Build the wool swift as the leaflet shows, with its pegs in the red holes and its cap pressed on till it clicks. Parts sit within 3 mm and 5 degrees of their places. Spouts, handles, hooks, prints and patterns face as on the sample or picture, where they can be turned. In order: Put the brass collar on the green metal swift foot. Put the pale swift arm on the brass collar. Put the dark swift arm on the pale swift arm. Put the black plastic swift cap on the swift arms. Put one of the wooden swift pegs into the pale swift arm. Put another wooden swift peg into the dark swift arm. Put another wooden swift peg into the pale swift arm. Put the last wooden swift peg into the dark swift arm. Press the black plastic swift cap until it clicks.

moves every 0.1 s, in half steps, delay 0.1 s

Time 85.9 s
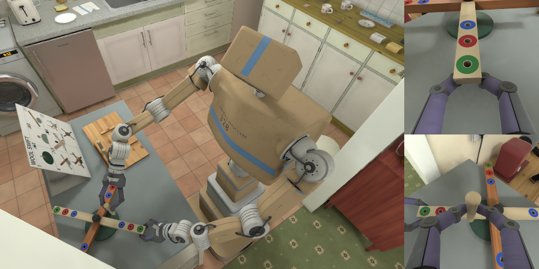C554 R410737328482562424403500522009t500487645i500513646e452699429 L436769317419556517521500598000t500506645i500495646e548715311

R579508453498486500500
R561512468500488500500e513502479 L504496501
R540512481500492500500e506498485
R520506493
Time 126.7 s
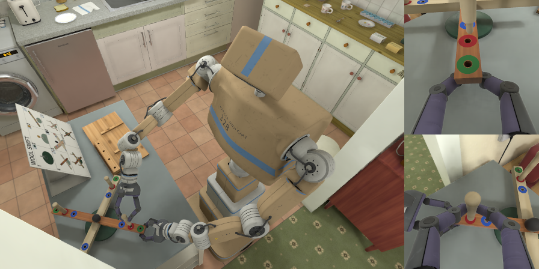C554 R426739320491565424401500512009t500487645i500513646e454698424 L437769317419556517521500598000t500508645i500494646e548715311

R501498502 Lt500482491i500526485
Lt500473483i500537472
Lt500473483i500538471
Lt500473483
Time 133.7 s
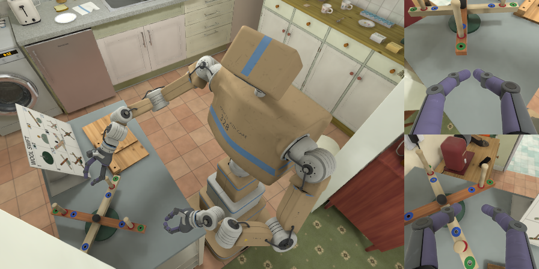C554 R383728357448561440424500565031t500476646i500524647e449700447 L466745319424564514518500598003t500510646i500491646e571721302

B491502536
B487502551
B485502558
B485502557
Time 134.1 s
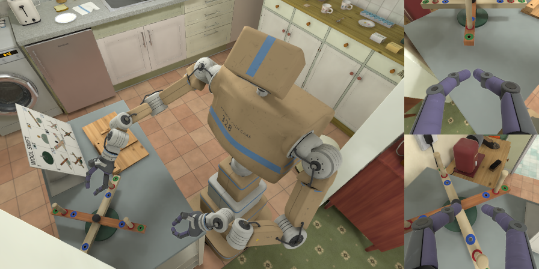C554 R391728343454561435418500558031t500476646i500524647e447700439 L476745313423564507509500600003t500510646i500491646e583721305

B488502546
B491502532
hold
hold
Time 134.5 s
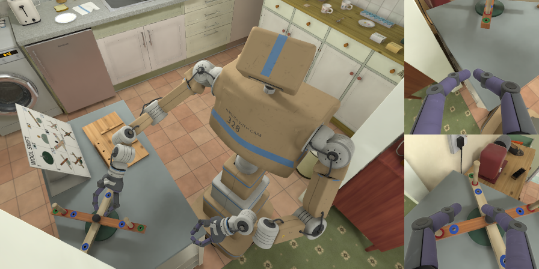C554 R405727324463561429411500546031t500476646i500524647e448700426 L494745305423564496495500600003t500510646i500491646e600721313

hold
hold
hold
hold
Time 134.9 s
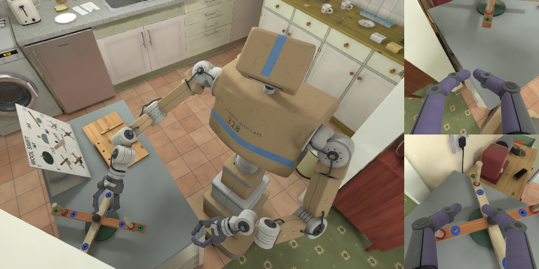C554 R405728323464561429411500546031t500476646i500524647e448700426 L494745305423564496495500600003t500510646i500491646e600721313

hold
hold
R492504506500504500500t500496500i500504500
R478514513498508501500
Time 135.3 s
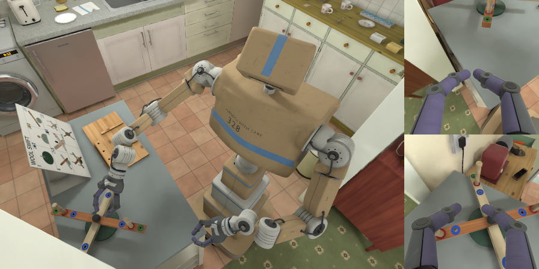C554 R405728323463561429411500546031t500476646i500524647e448700426 L494745305423564496495500600003t500510646i500491646e600721313

R464528520498514501500i500504500
R457540525498520501500
R457548525498524501500t500499500
R464550520500522502500
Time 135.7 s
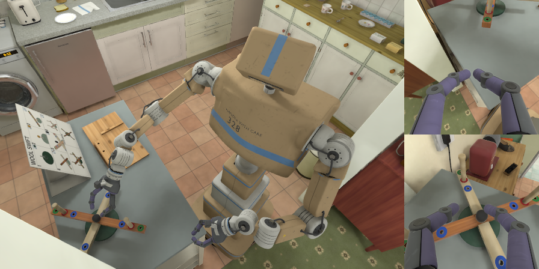C554 R398734327457560432416501554039t500472646i500528647e449702428 L494745305423564496495500600003t500510646i500491646e600721313

R476544513500518502500
R490532506500514502500
R500514502
hold
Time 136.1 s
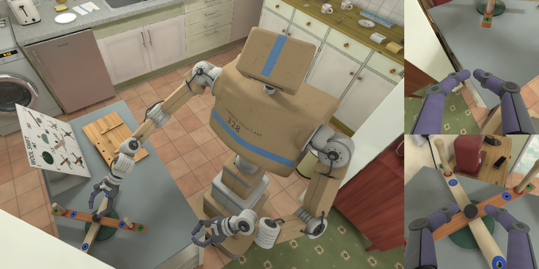C554 R391744330447559439424500565040t500471646i500528647e451705427 L494745305423564496495500600003t500510646i500491646e600721313

hold
hold
R500512498
R498528493
R496532491
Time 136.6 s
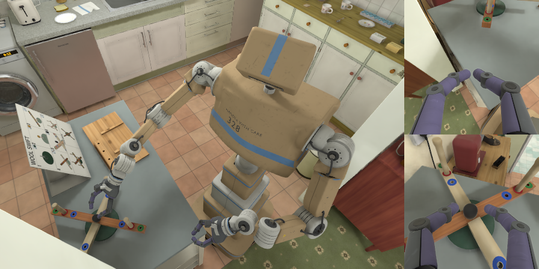C554 R391746330447559439425500566040t500471646i500528647e452705426 L494745305423564496495500600003t500510646i500491646e600721313

R494530490
R496530493
R497524497
R500512498
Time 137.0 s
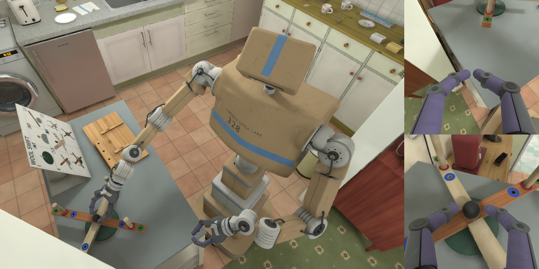C554 R389753327447559439424500566040t500471646i500528647e454705421 L494745305423564496495500600003t500510646i500491646e600721313

hold
hold
Rt500505500i500494500
Rt500503500i500496499
